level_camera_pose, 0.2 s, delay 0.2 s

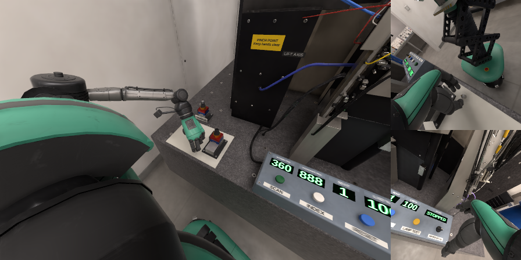R 527 266 -63, 0 100 0, 70 0 71, 96, tips 15 -12 123, 21 106 124, 4 106 125, -13 107 122, -28 104 102. L -68 485 354, 0 100 2, -43 -1 90, 25, tips 15 -27 125, 23 -67 125, 7 -67 125, -10 -40 66, -21 -39 60. Base. Head 45 41. Camera 1257, -9 73 68, 99 12 0
R632566234500600500570500571096t500500500i500500500m500500500r500500500l500500500 L483621338500600502457499590025t500500500i500500500m500500500r500500500l500500500 B500500500 E500500

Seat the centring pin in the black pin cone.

L483629338500600501457499590019t500494500i500505500m500505500
